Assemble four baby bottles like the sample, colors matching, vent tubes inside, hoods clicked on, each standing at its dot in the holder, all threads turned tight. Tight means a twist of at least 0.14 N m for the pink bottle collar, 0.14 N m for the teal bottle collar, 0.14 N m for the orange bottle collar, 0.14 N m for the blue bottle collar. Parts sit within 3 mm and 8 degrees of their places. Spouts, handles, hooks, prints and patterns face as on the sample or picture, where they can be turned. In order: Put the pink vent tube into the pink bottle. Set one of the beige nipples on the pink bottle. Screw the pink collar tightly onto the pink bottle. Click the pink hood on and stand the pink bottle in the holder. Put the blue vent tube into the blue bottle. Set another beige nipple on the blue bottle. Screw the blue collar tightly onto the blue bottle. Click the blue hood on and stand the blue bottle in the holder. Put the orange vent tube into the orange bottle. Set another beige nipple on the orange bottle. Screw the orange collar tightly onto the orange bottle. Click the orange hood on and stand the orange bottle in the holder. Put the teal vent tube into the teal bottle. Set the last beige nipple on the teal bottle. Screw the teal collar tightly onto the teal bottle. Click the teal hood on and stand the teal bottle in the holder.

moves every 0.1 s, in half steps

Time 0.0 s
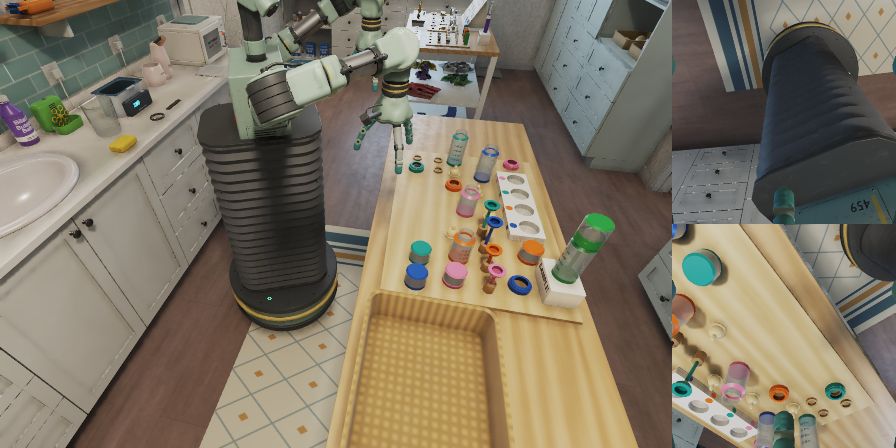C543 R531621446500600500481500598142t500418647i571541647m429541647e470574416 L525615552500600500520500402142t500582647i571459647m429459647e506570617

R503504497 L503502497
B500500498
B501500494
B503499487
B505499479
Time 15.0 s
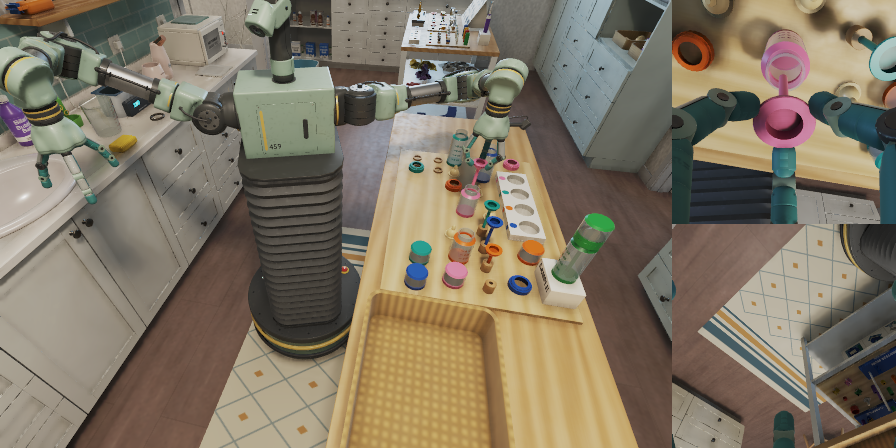C543 R354621416500600500599500511142t500418647i571541647m429541647e329574480 L604645470500600500552500415037t500527647i523487646m477487646e603616533

L499538501e496506513
L500564503e494510520
L500584503e493512527
L499588501
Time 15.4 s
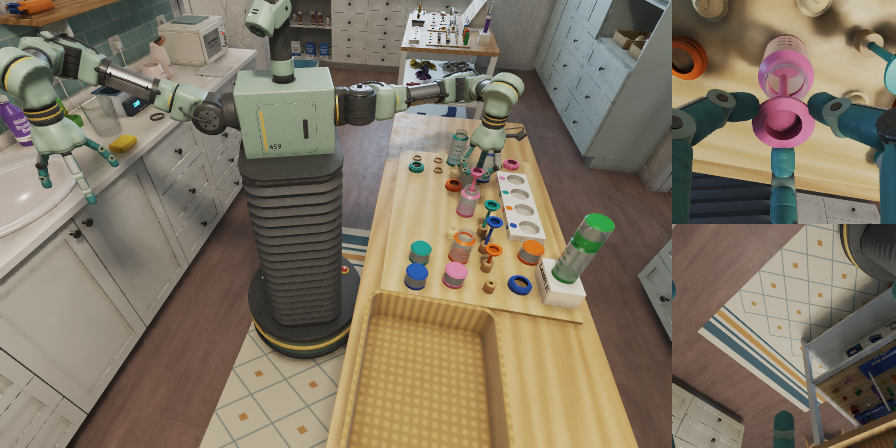C543 R354621416500600500599500511142t500418647i571541647m429541647e329574480 L604655470500600501552501415037t500526646i523486646m477486646e602617536

L499582501
L499566501
L499550501
L499532501
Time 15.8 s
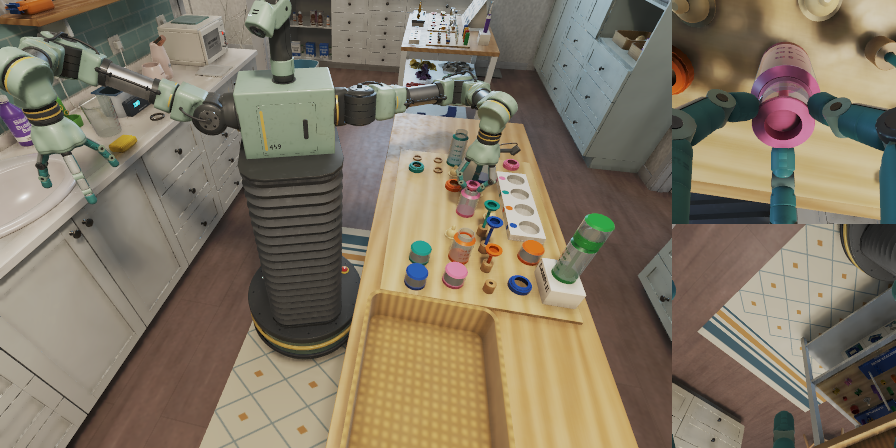C543 R354621416500600500599500511142t500418647i571541647m429541647e329575480 L604665470500600501552501415037t500526646i523486646m477486646e601620538

hold
hold
hold
hold
L500500503t500496499i495503499m505503499
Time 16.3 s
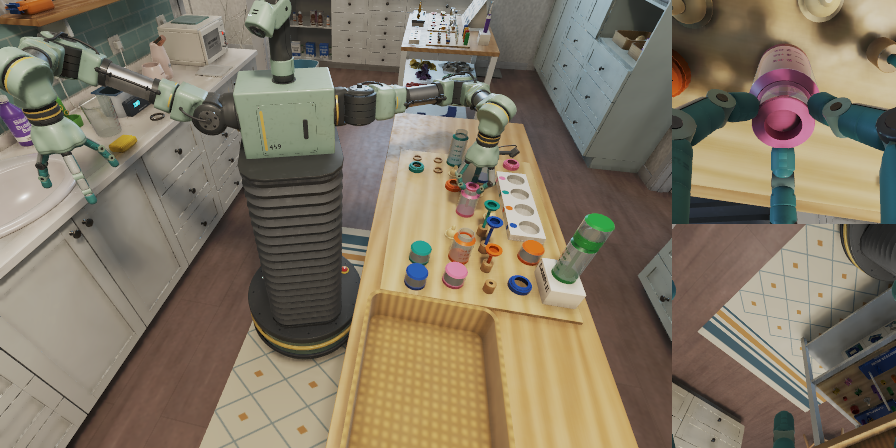C543 R354621416500600500599500511142t500418647i571541647m429541647e329574480 L604667470500600500552500415037t500526646i523486646m477486646e601620539

Lt500498499i498501499m502501499
L501498501t500501500i501500500m499500500
L501496501t500502500i501499500m499499500
L501486501t500503500i502499500m498499500
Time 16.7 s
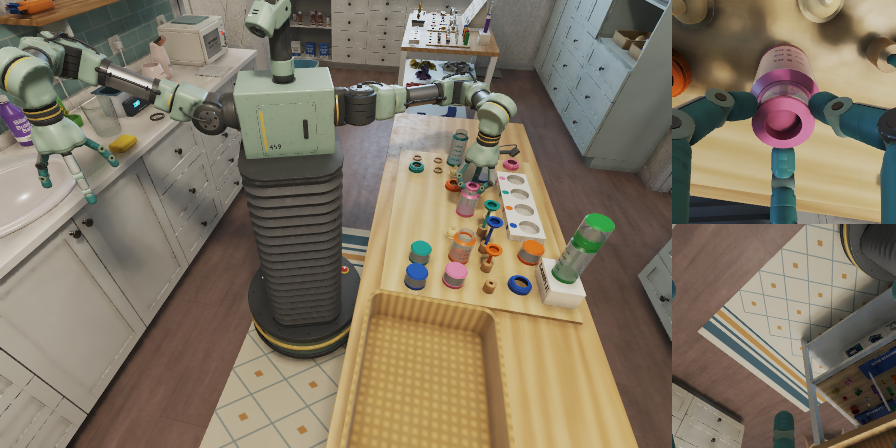C543 R354621416500600500599500511142t500418647i571541647m429541647e329575480 L604666470500600500552500415039t500527646i524485647m476485647e601620539

L503474500t500504500i503498500m497498500
L520464492500494500500t500505500i505498500m495497500
L543462481500488500500t500504500m496498500
L572478468500478500500t500503500m497499500
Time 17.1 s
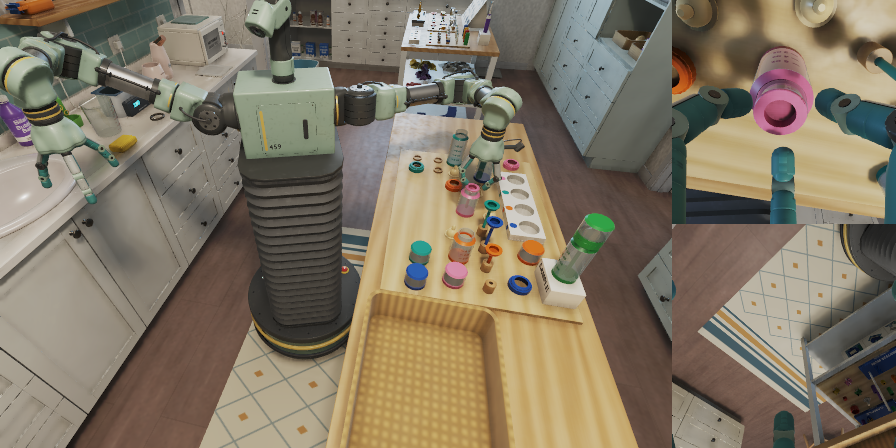C543 R354621416500600500599500511142t500418647i571541647m429541647e329574480 L607661469500600500554500416049t500533646i528483647m472483647e602618537

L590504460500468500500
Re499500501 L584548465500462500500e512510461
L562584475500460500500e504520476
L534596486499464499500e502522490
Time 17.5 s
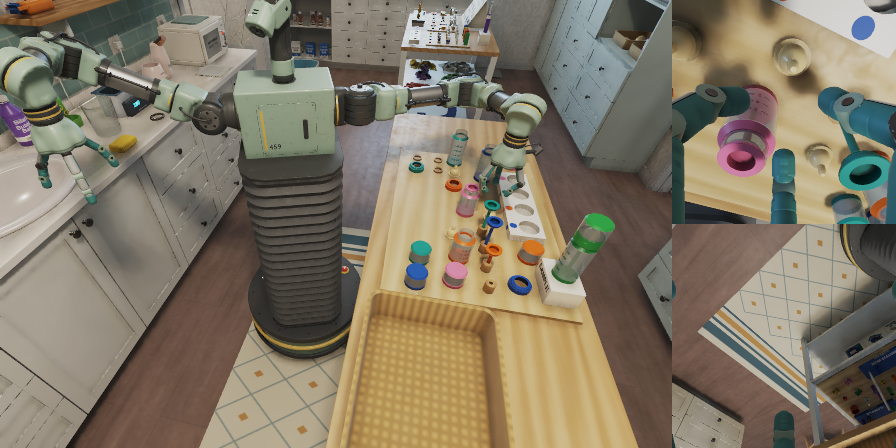C543 R354621415500600500599500511142t500418647i571541647m429541647e329575480 L620665463499600501569501428052t500534646i529483647m471483647e604619530

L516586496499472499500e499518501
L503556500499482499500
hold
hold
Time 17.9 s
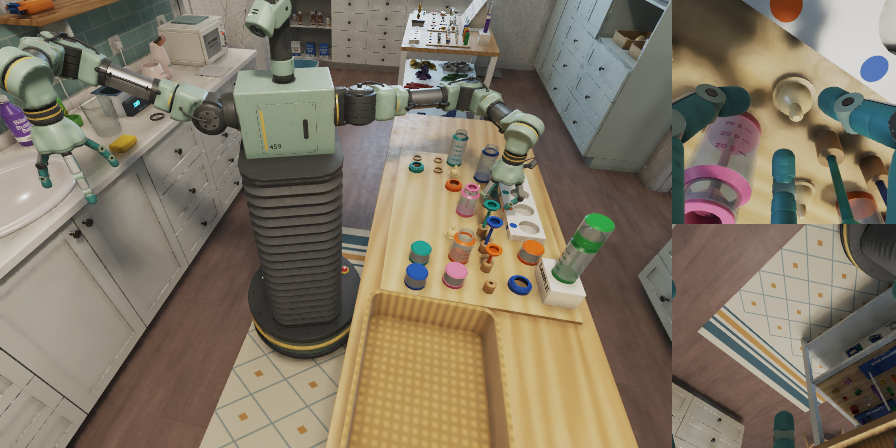C543 R354621416500600500599500511142t500418647i571541647m429541647e329575480 L622676462499600500578501437052t500534646i529483647m471483647e604621530

hold
hold
L493502490500522500500t500493501i493504500m507504500
L486502477500542500500t500489501i489506500m510506500
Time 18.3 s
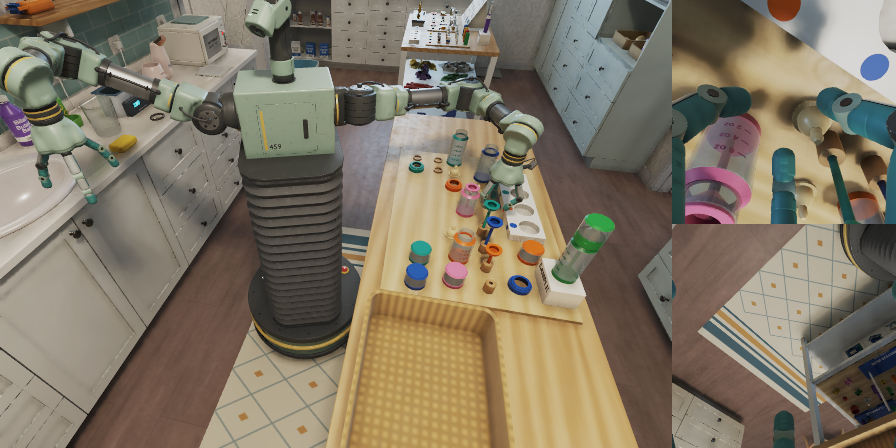C543 R354621416500600500599500511142t500418647i571541647m429541647e329575480 L621677462500600500575500434046t500531647i527484647m473484647e604621530

L481502466500556500500t500489500m510506500
L481500466500556500500t500496498i495503498m505503498
L485500476500540500500t500486494i483510491m518510491
Lt500497499i496503498m504503498
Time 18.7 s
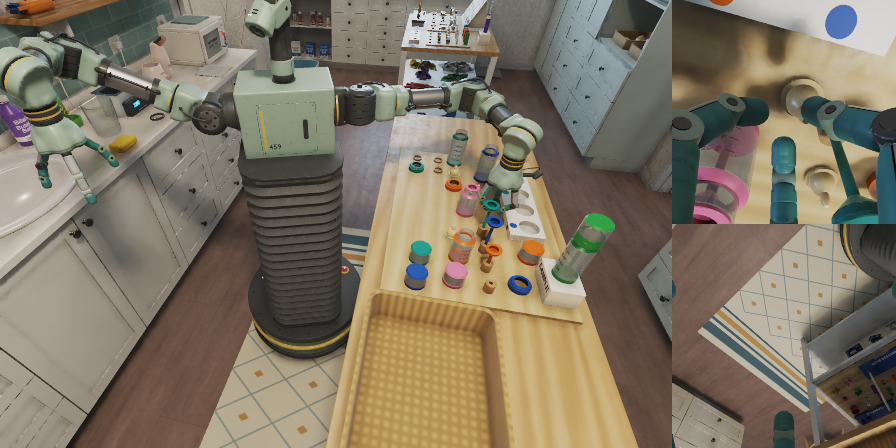C543 R354621415500600500599500511142t500418647i571541647m429541647e329575480 L619677456500600501553501415017t500518644i514492643m486492643e605620525

Lt500487495i484509492m516509492
Lt500482490i478513485m521513485
Lt500501501i502499502m499499502
Lt500496499i494503498m507503498
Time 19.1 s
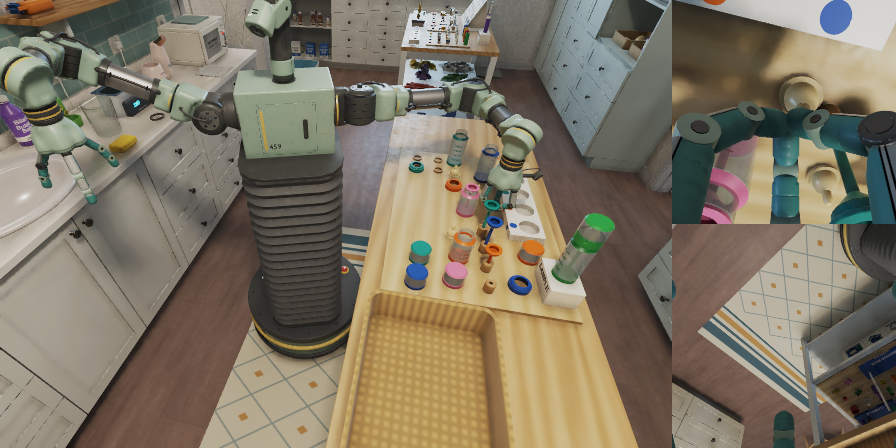C543 R354621416500600500599500511142t500418647i571541647m429541647e329575480 L618677456500600501552501415000t500510640i506498639m494498639e605619525

L494502494500510500500t500511506i512492507m488492507
L485502479500530500500t500508504m490494505
L480502472500536500500
L485502479500528500500
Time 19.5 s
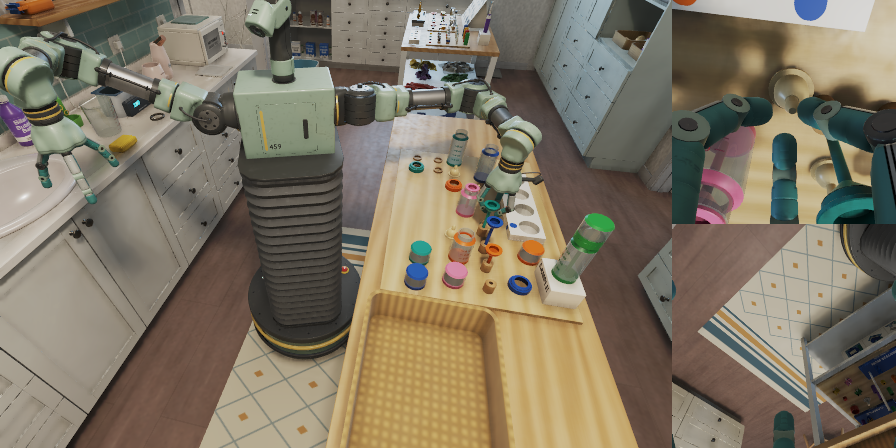C543 R354621416500600500599500511142t500418647i571541647m429541647e329575480 L616677453500600501540501408022t500520646i516491646m484491646e606619522

hold
Lm499499501
hold
hold
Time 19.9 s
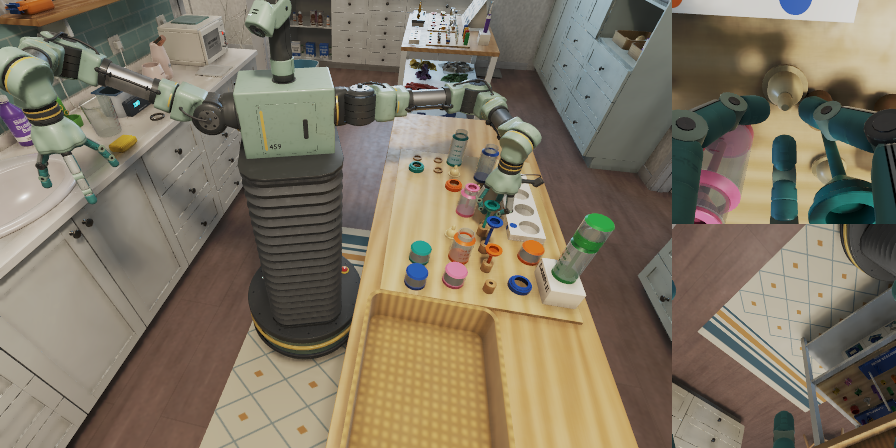C543 R354621416500600500599500511142t500418647i571541647m429541647e329575480 L616677452500600501536501407024t500520646i517491646m482490647e606619521

L499516501
L499530501
L500542503
L500540503
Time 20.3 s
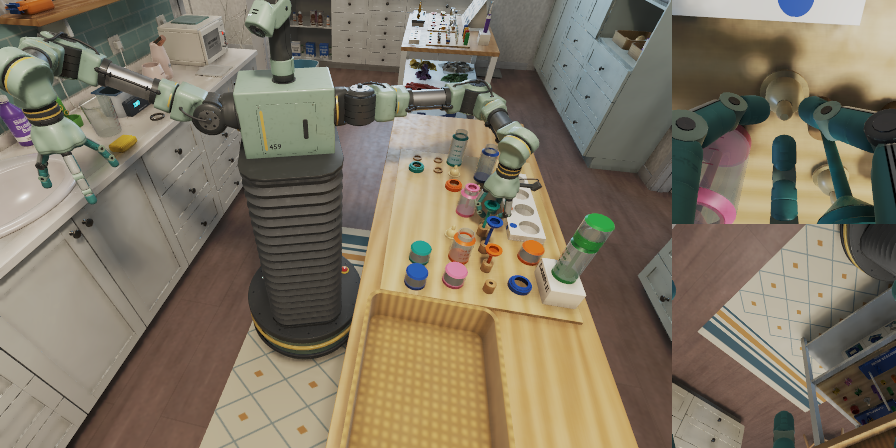C543 R354621415500600500599500511142t500418647i571541647m429541647e329575480 L616680452500600501536501407024t500520646i517490646m482490647e606619521

L500528503
hold
L499506501
hold
hold
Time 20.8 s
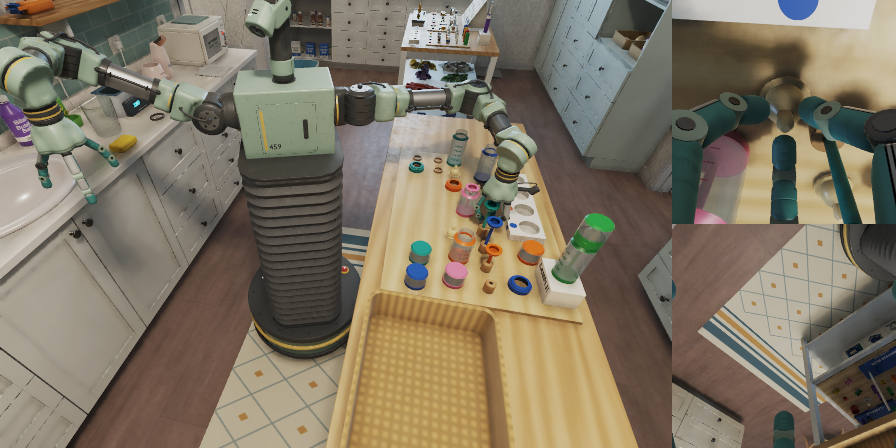C543 R354621415500600500599500511142t500418647i571541647m429541647e329575480 L616684452500600501537501407024t500520646i517490646m482490647e606619521

hold
Lt500496501i496502501m505503500
hold
Lt500495500i496502500m505503500
Lt500494500i495503500m505503500
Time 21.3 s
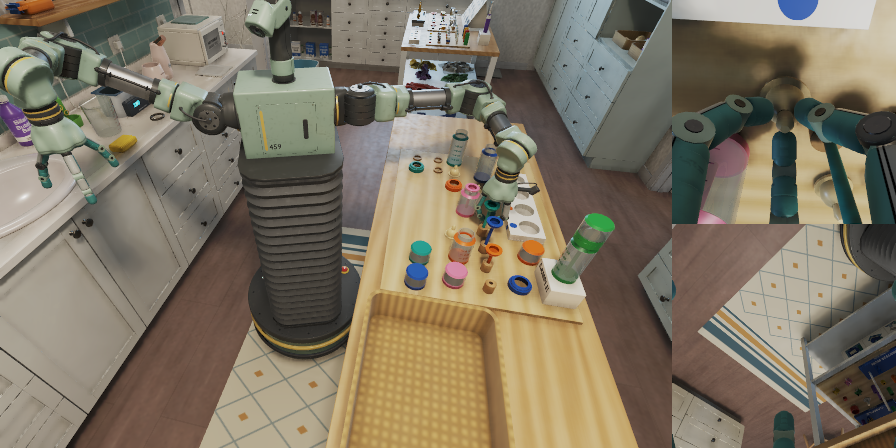C543 R354621415500600500599500511142t500418647i571541647m429541647e329575480 L616684452500600501537501407017t500517647i515492647m486492647e606619521

Lt500497498i496502498m504502498
Lt500494497i492504496m508504496
Lt500498499i498501499m503501499
Lt500495499i495503498m505503498
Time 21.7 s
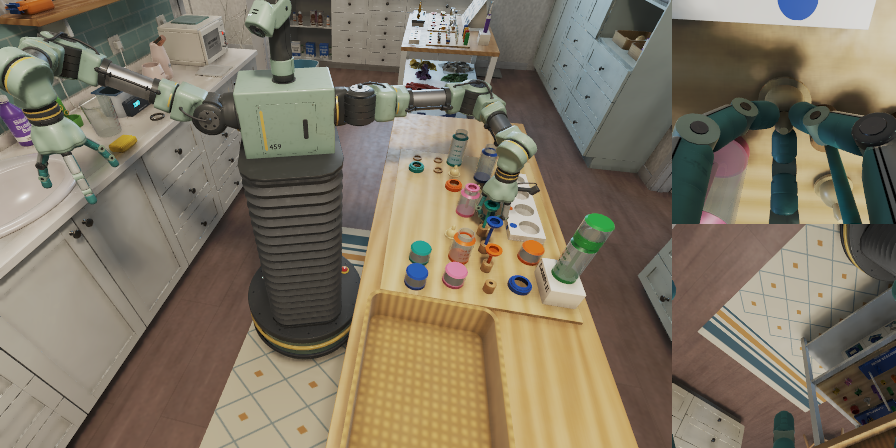C543 R354621415500600500599500511142t500418647i571541647m429541647e329575480 L616684452500600501537501407009t500512646i511494646m490494646e606619521

Lt500493498i491505496m509505496
Lt500491496i489506494m511507494
Lt500492496
hold
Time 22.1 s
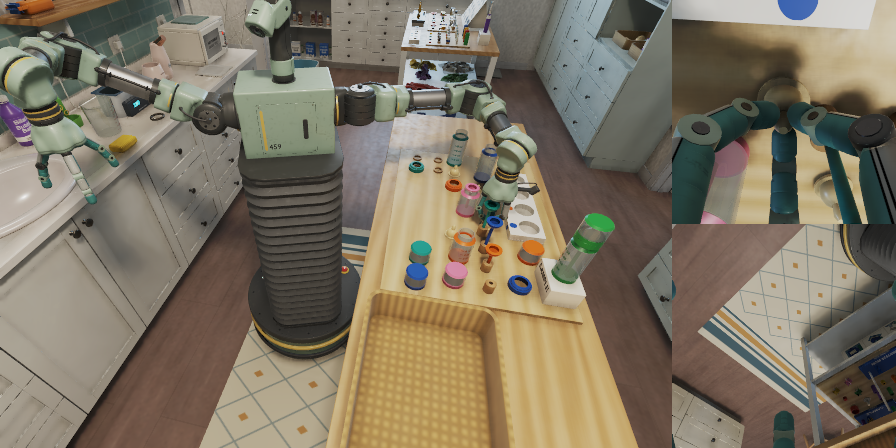C543 R354621415500600500599500511142t500418647i571541647m429541647e329575480 L616684452500600501537501407007t500511646i511494646m490495646e606619521

L501500501
L501498501
L503484506
L504464513
L507436521e496500518
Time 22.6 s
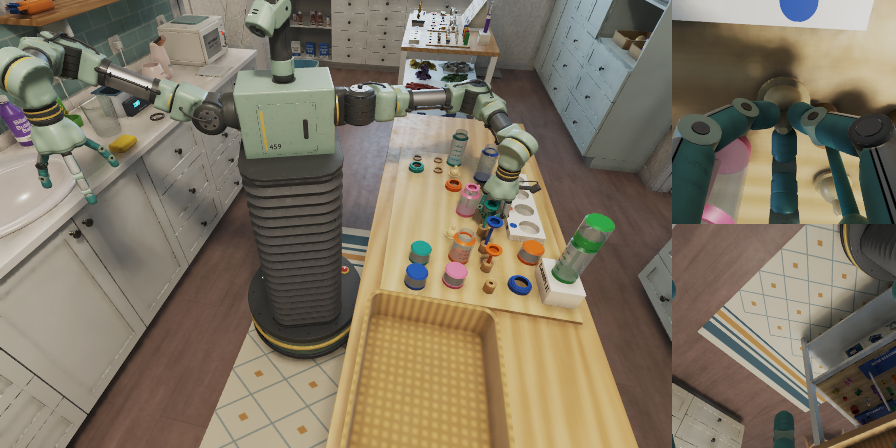C543 R354621415500600500599500511142t500418647i571541647m429541647e329575480 L616681453500600501537501407007t500511646i511494646m490495646e606619522

L507410527499498499500e496500521
L504390533500494500500
L497380534500490500500
L481388541500486500500
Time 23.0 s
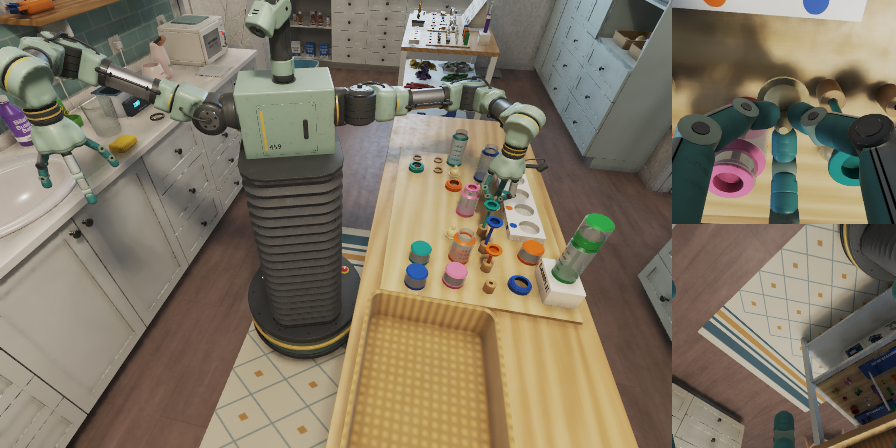C543 R354621416500600500599500511142t500418647i571541647m429541647e329575480 L617665457500600500539500408007t500511646i511494646m490495646e605618525

L463408551500484500500
L447442557500482500500
L441478557501484501500
L446506548501486501500
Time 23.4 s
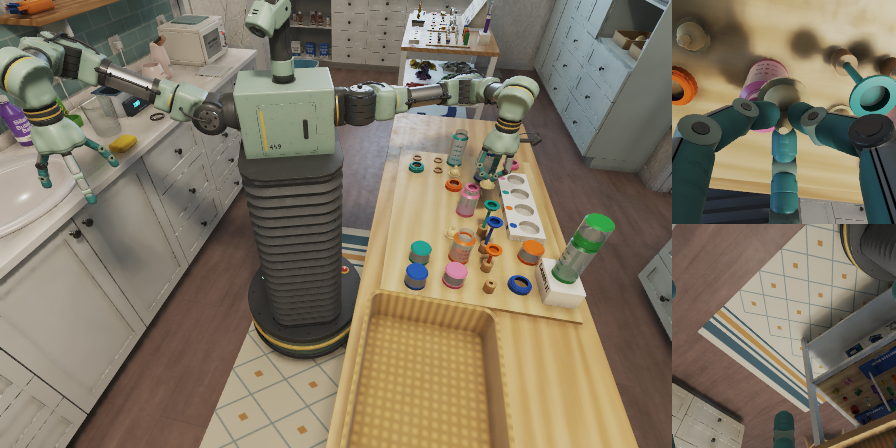C543 R354621415500600500599500511142t500418647i571541647m429541647e329575480 L611653464500600500546500411007t500511646i511494646m490495646e603617532

L456520535501490501500
L470522521500492500500
L483516511
hold
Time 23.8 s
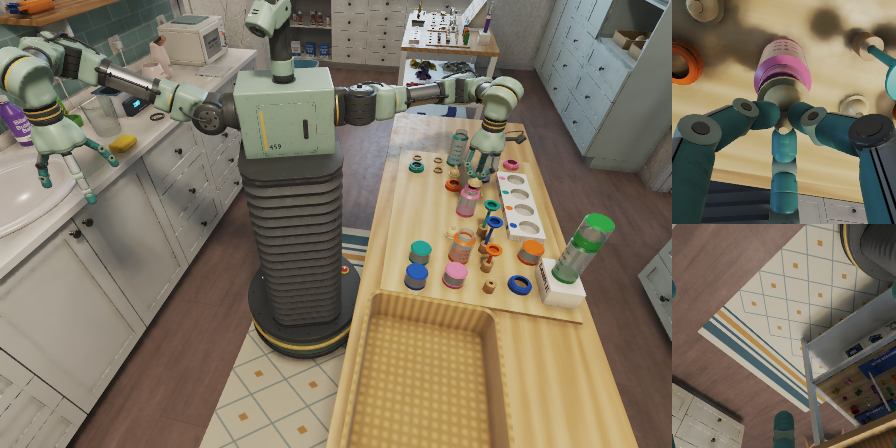C543 R354621416500600500599500511142t500418647i571541647m429541647e329575480 L604656470500600500552500414007t500511646i511494646m490495646e602619536

hold
L500502503
hold
L500502503500496500500
L500502503500480500500
L499502501500462500500
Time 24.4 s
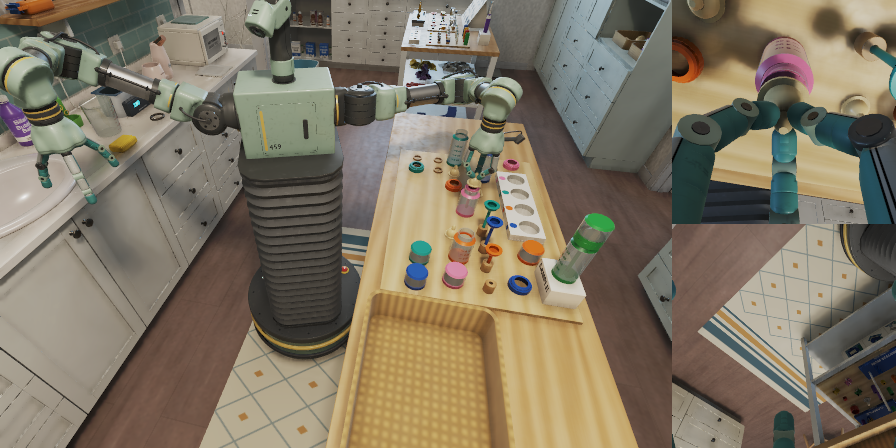C543 R354621416500600500599500511142t500418647i571541647m429541647e329575480 L604656470500600500554500416007t500511646i511494646m490495646e602619537

L499502501500448500500
L500502500500444500500
L500502500500458500500
hold
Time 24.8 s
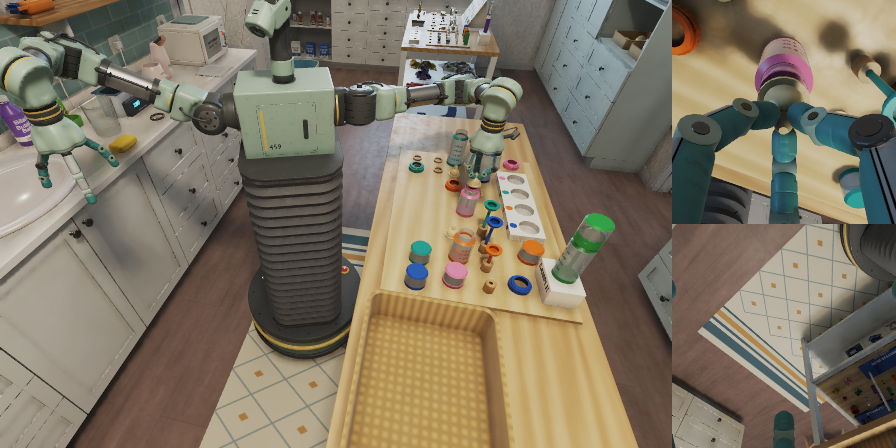C543 R354621416500600500599500511142t500418647i571541647m429541647e329575480 L604656470500600500574500433007t500511646i511494646m490495646e602620536

hold
L500500503
hold
hold
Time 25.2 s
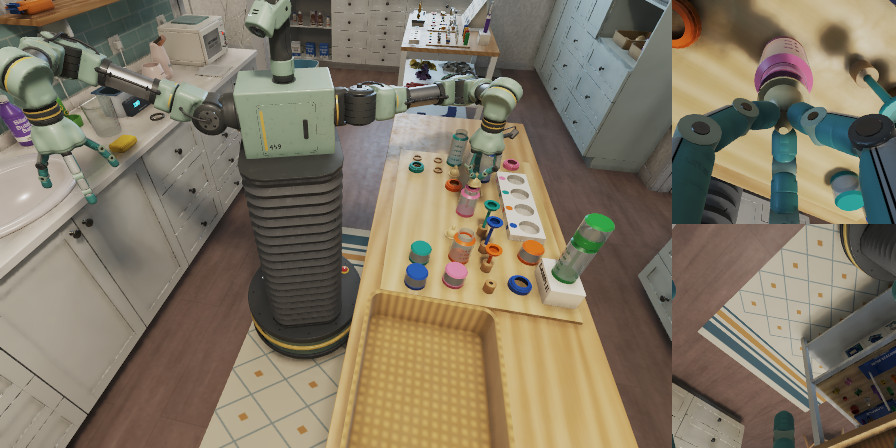C543 R354621416500600500599500511142t500418647i571541647m429541647e329575480 L604656470500600500578500438007t500511646i511494646m490495646e602620536

L499512501
L497520503
L497524503
L499520501
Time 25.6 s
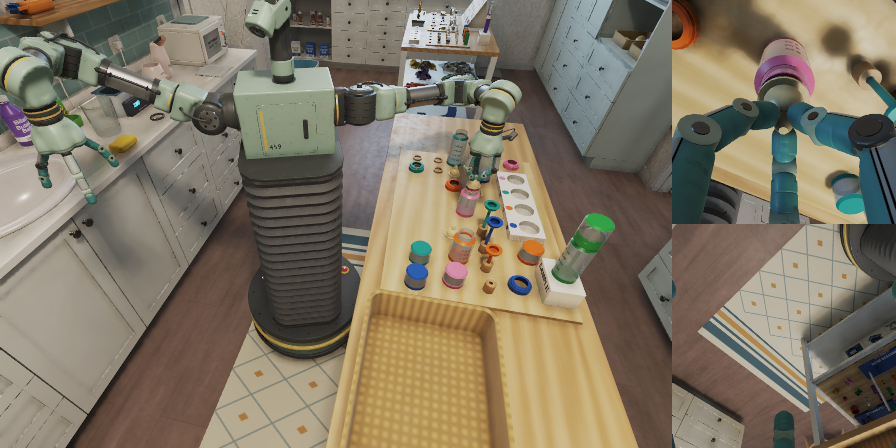C543 R354621416500600500599500511142t500418647i571541647m429541647e329575480 L604658470500600501578500438007t500511646i511494646m490495646e602620537

L499514501
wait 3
Lt500496498i495503497m505503497
L500500500t500499500i499500500m501500500
Lt500502500i501499500m499499500
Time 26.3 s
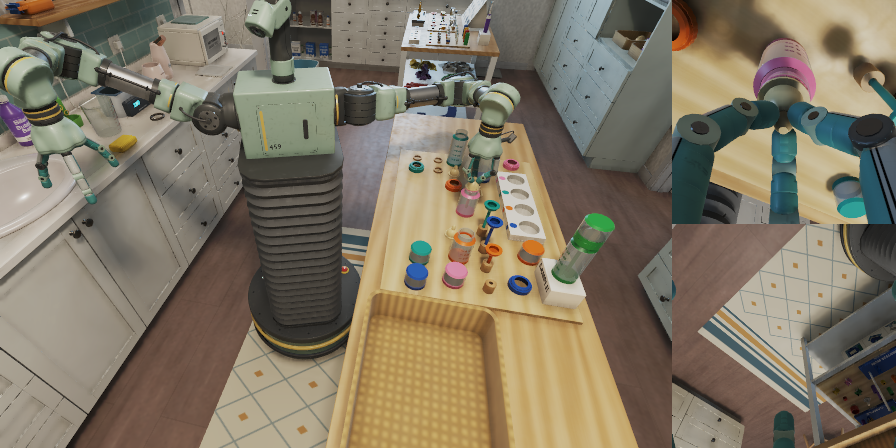C543 R354621416500600500599500511142t500418647i571541647m429541647e329575480 L604659470500600500578500438009t500512646i511494646m490494647e602621537

L501498501t500503500i502499500m498499500
L500486503t500504500i503498500m497498500
L501472504t500508500i507496500m492496500
L511456514500498500500t500515500i514492500m486492500
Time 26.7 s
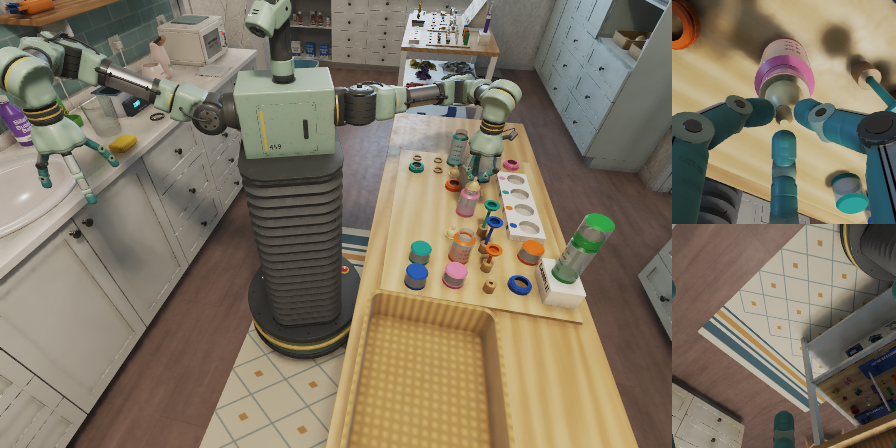C543 R354621416500600500599500511142t500418647i571541647m429541647e329575480 L604657470500600500578500437016t500516646i514492646m487492647e602620537

L525448529500494500500t500522500i520488500m480488500e490462521
L550456554500482500500t500521500i518489500m481489500e481456544
L570472577500470500500
L584492594500462500500i506496500
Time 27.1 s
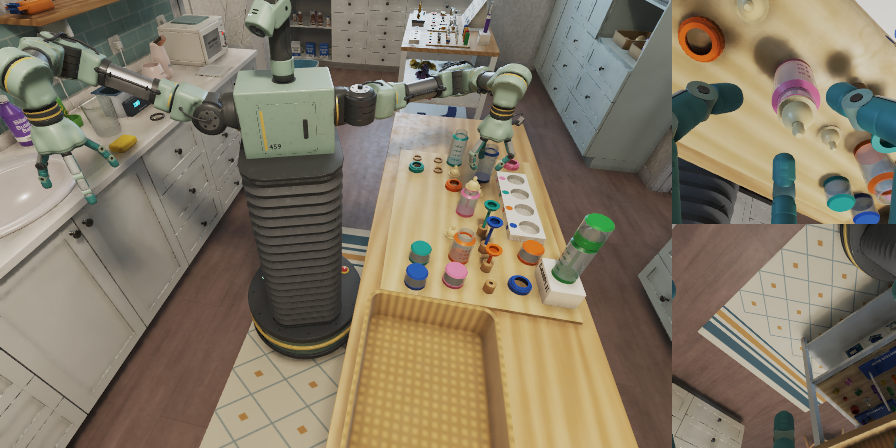C543 R354621415500600500599500511142t500418647i571541647m429541647e329575480 L610650477500600501583501444062t500540647i534481646m467481647e599614542

L591504599500458500500
L592512600500456500500
L592516600500456500500i501500500
L592516600500456497500e477502539
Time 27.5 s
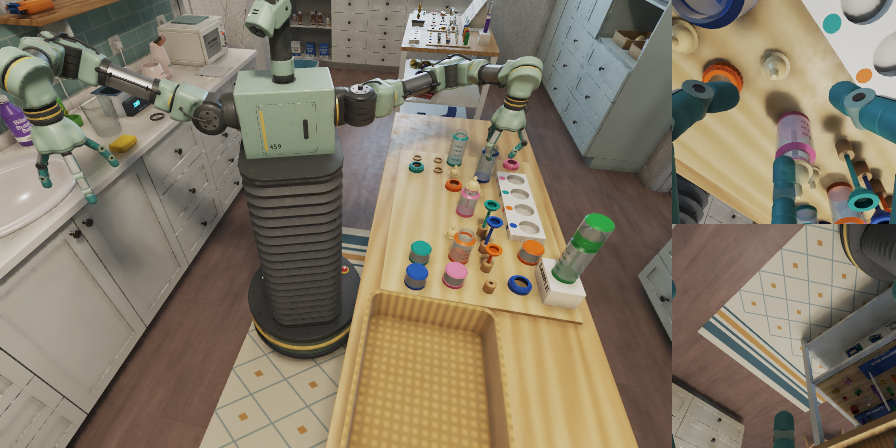C543 R354621416500600500599500511142t500418647i571541647m429541647e329575480 L627651495499600500595501468067t500542646i536479646m464479647e594612552

L591516601500456497500e483502528
L592516600500454497500e487502521
L592518600500454500500e491498511
L592516600501454499500e499498501
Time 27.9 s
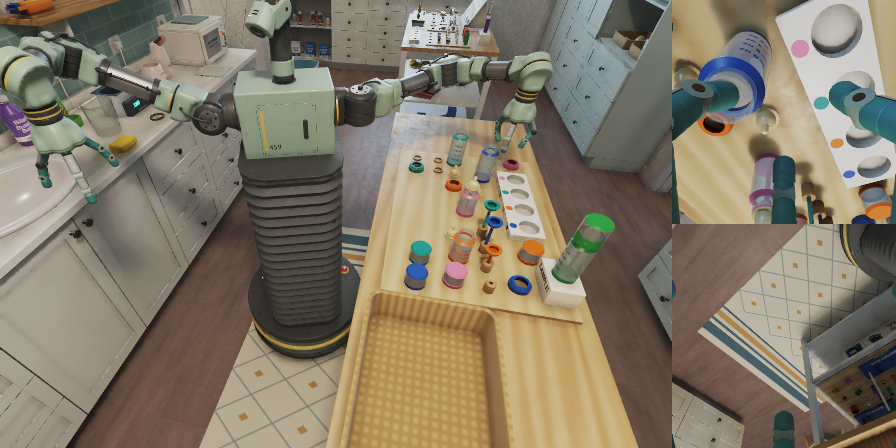C543 R354621416500600500599500511142t500418647i571541647m429541647e329575480 L642653511499600499600501494067t500542646i536479646m464479647e592612556

L592520600501456499500e506498492
L590522597501456499500e514500480
L588532596501456499500e517504472
L580554587501456499500e520524466
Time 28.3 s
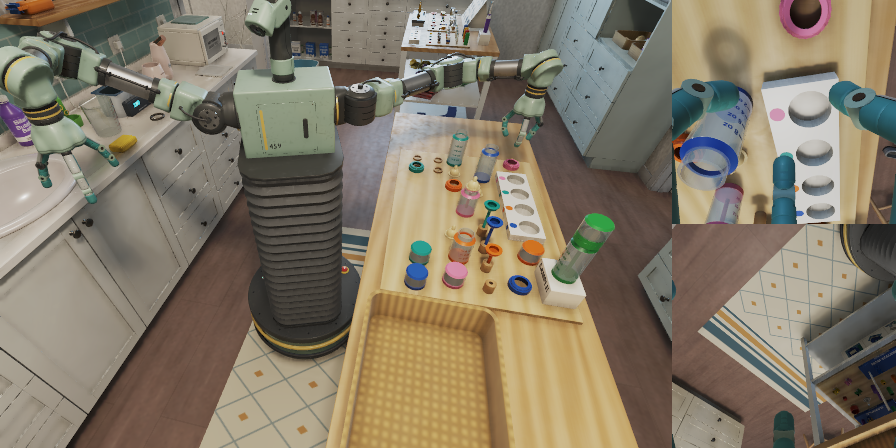C543 R354621416500600500599500511142t500418647i571541647m429541647e329574480 L657657527499600500598501519067t500542646i536479646m464479647e593612554

L569578576501456499500e524538462
L549600553501456499500e516544470
L532614536501458499500
L517606517501464499500
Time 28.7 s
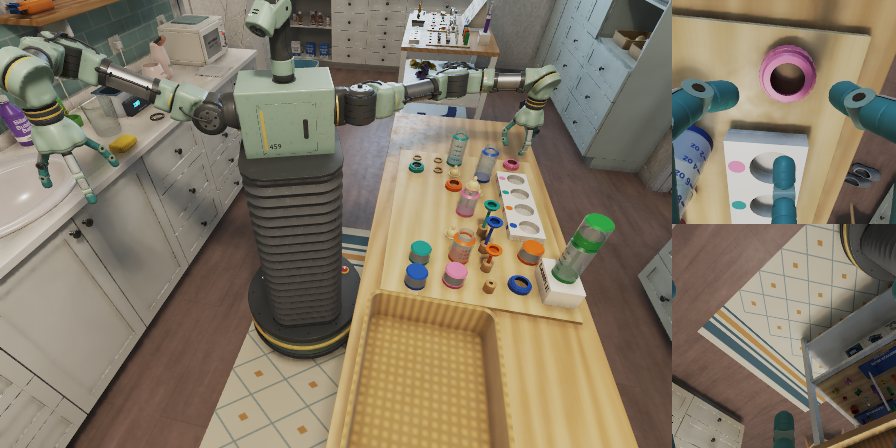C543 R354621416500600500599500511142t500418647i571541647m429541647e329575480 L665671536499600500592501540067t500542646i536479646m464479647e597619548

L507588507500470497500
L501556501
hold
L499510501500498500500
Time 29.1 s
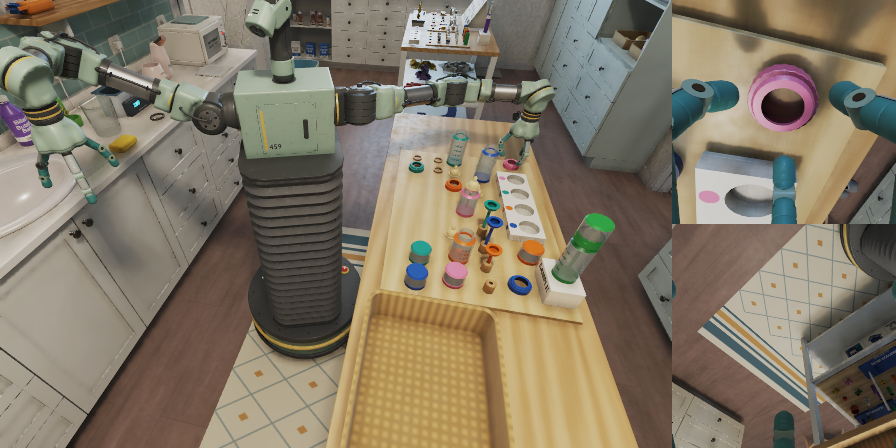C543 R354621416500600500599500511142t500418647i571541647m429541647e329575480 L666682537500600500586500552067t500542646i536479646m464479647e596625548

hold
hold
hold
L499518501
L499534501
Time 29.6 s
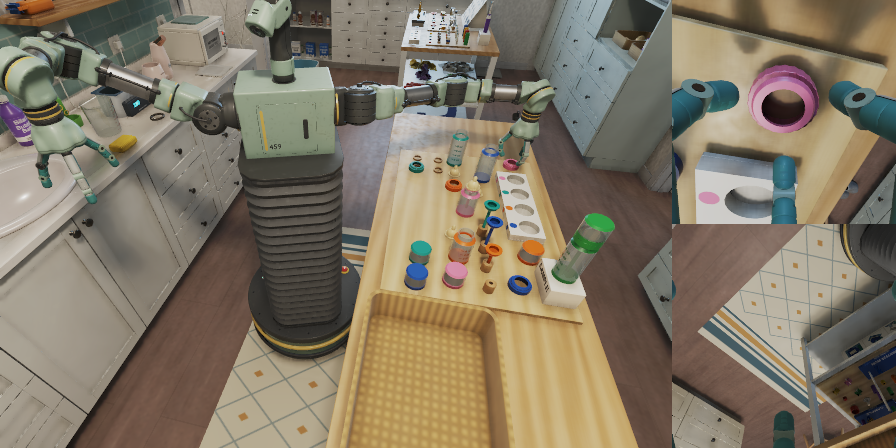C543 R354621416500600500599500511142t500418647i571541647m429541647e329575480 L666683537500600500586500552067t500542646i536479646m464479647e597625548

L497546503
L499546501
L499532501
hold
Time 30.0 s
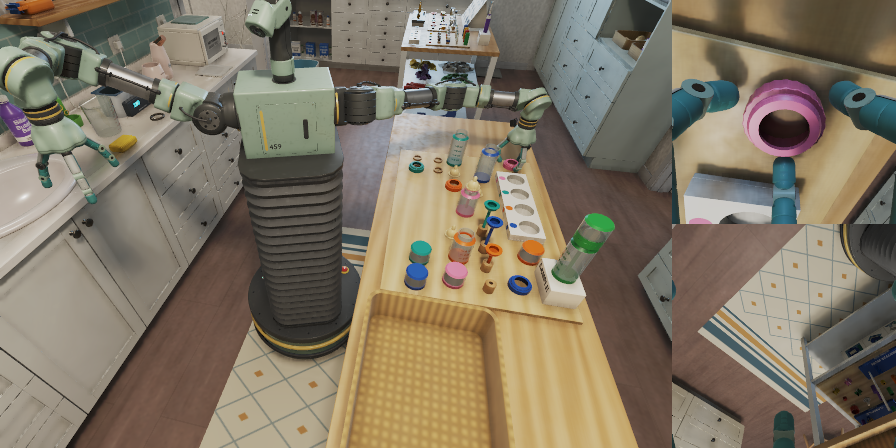C543 R354621416500600500599500511142t500418647i571541647m429541647e329575480 L666689537500600500586500552067t500542646i536479646m464479647e596629547

hold
hold
hold
Lt500492500i493504500m507504500
Lt500488500i490506500m510506500
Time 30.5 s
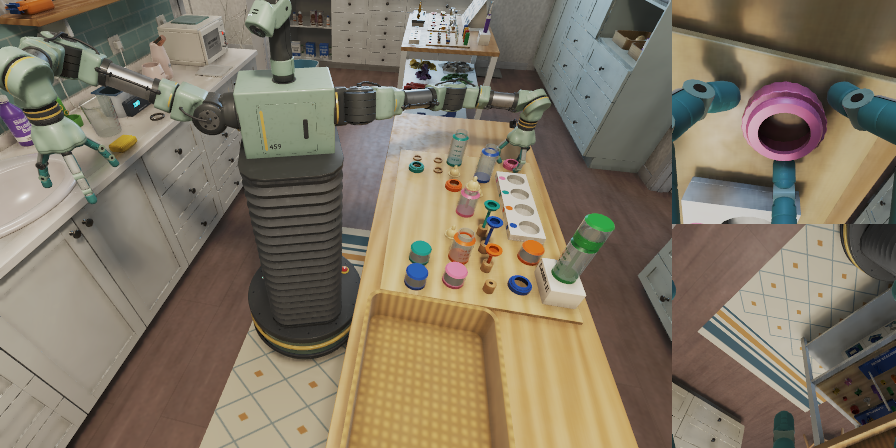C543 R354621416500600500599500511142t500418647i571541647m429541647e329575480 L666690537500600500586500552061t500538647i534481646m466481647e596629547

Lt500488500i490506500m510506500
Lt500498499i497502499m503502499
Lt500491496i487507495m513508495
Lt500483493i477513490m523513489
Lt500478492i473515488m527515487
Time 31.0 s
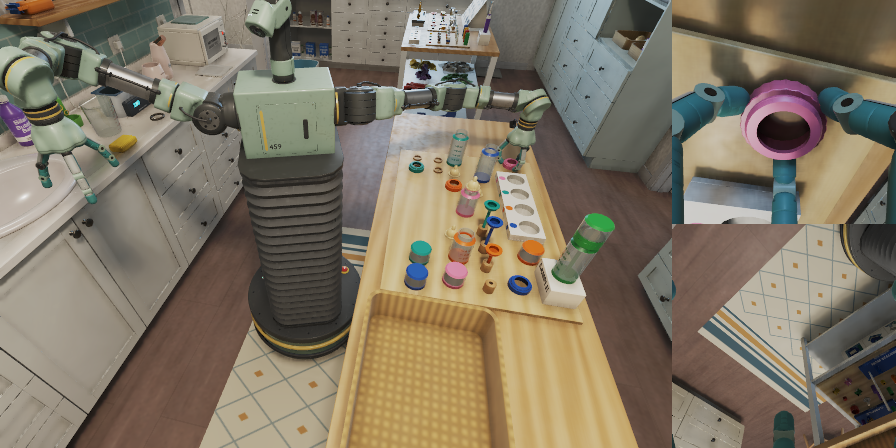C543 R354621416500600500599500511142t500418647i571541647m429541647e329575480 L666690537500600500586500552051t500533646i530483646m470483646e596629547

hold
L500484500500498500500
L500454500500496500500t500480493e500480503
L500418500500490500500
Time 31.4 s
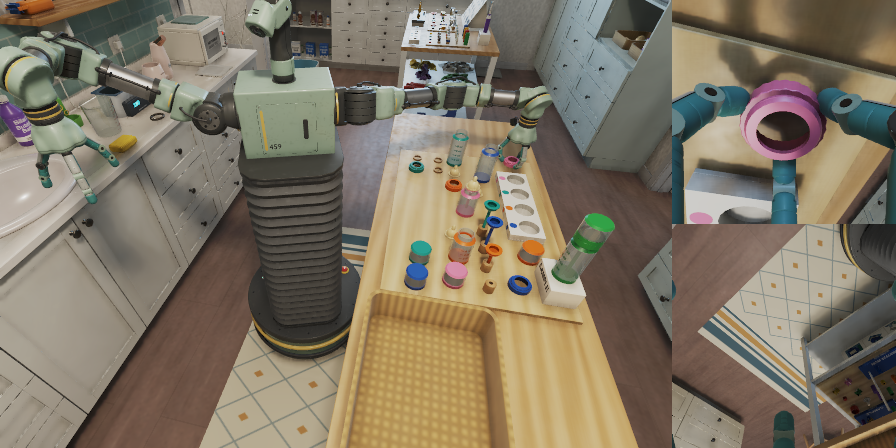C543 R354621416500600500599500511142t500418647i571541647m429541647e329575480 L666686537500600500585500553051t500533646i529483646m471483646e596628547

L497388500500480500500
L490372493500470500500
L480366480500464500500
L461378460500462500500
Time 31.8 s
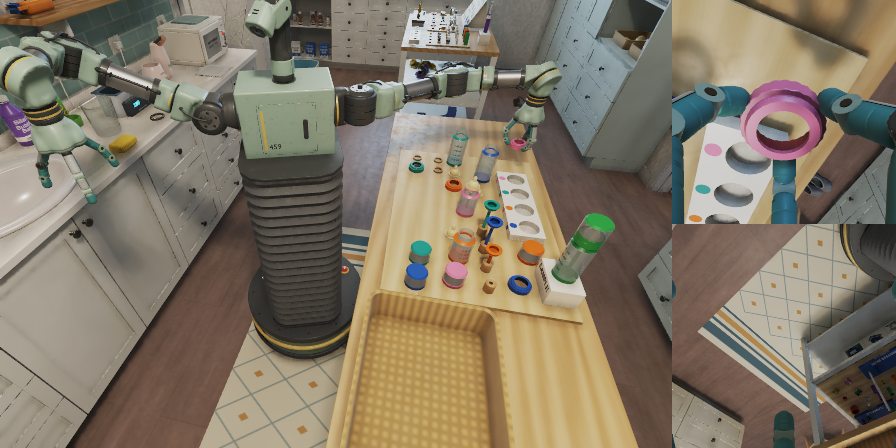C543 R354621416500600500599500511142t500418647i571541647m429541647e329575480 L664666535500600500575500566051t500533646i529483646m471483646e596618549

L441400437500462500500
L422430417500462500500
L408456406499462501500e480484534
L402476400499462501500e484498527
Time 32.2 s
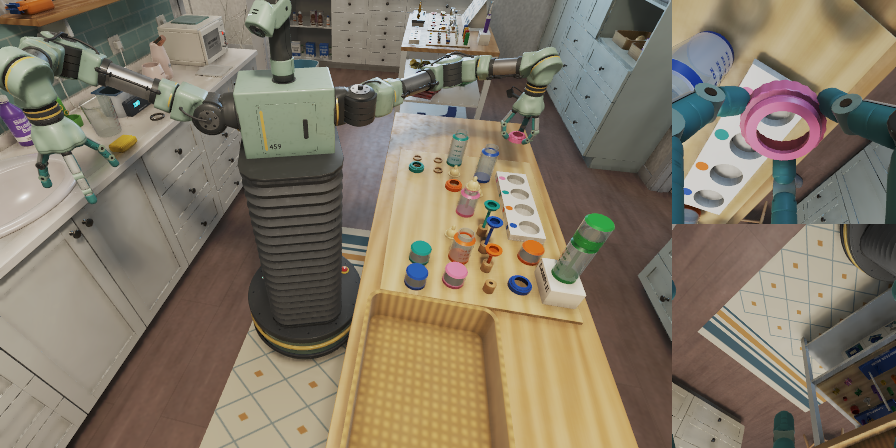C543 R354621416500600500599500511142t500418647i571541647m429541647e329575480 L654654524501600501562499579051t500533646i529483646m471483646e593612554

L399484397499462501500e489498517
L398490396499462501500e499500501
L399492397499462501500e503498494
L399490397499462501500e510502485
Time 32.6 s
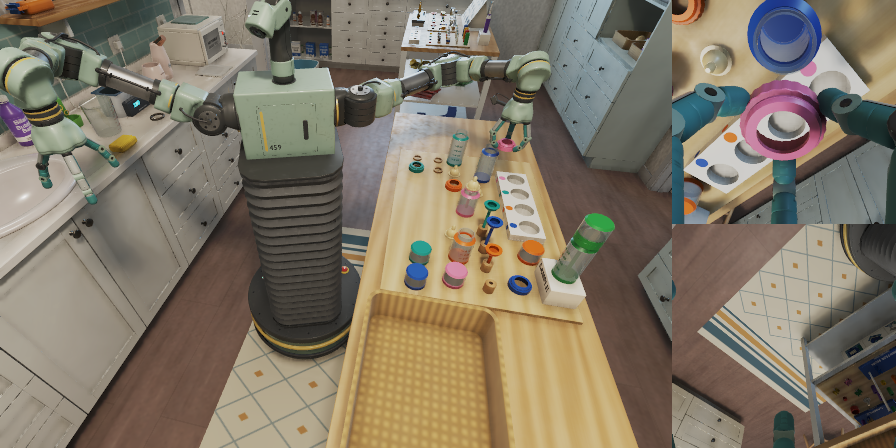C543 R354621416500600500599500511142t500418647i571541647m429541647e329575480 L636651505501600501541499591051t500533646i529483646m471483646e591612556

L401490396499462501500e520504469
L401492396499462501500e523504463
L399492394499462501500
L401492396499462501500e532502441
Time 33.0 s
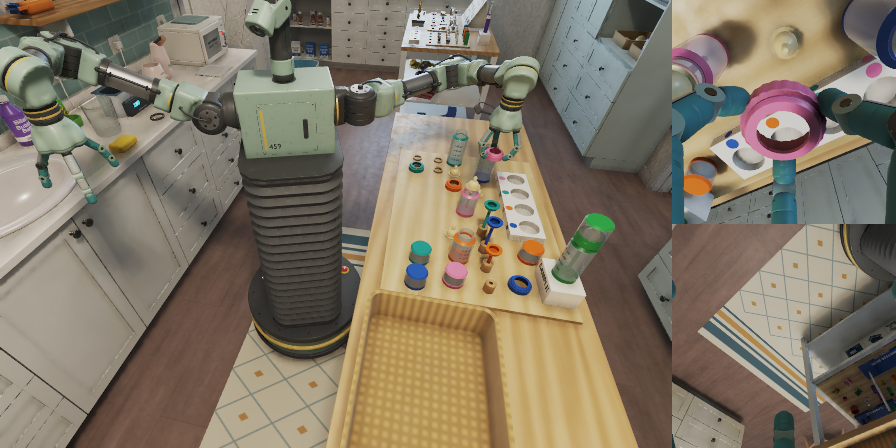C543 R354621416500600500599500511142t500418647i571541647m429541647e329574480 L622650490501600501523499597051t500533646i529483646m471483646e595612551

L402496397499462501500e535504430
L412508410499464501500e532512432
L429522427499470501500
L452526451499478501500
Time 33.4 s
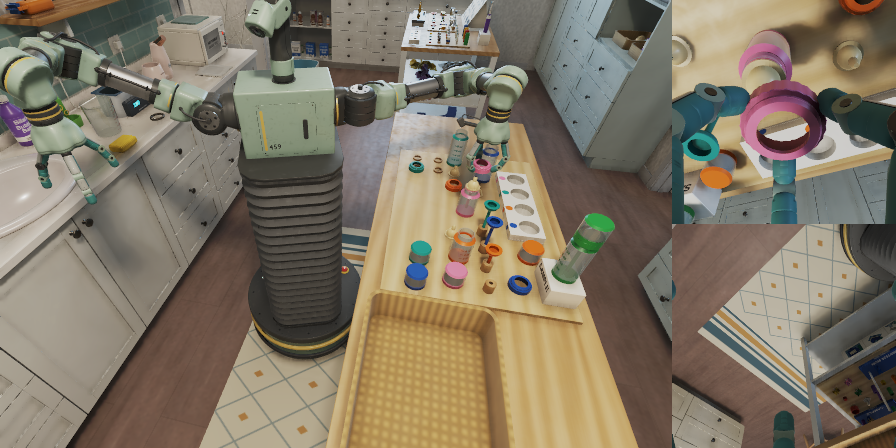C543 R354621415500600500599500511142t500418647i571541647m429541647e329575480 L606651473500600500502500600051t500533646i529483646m471483646e600614540

L475520474
hold
hold
hold
hold
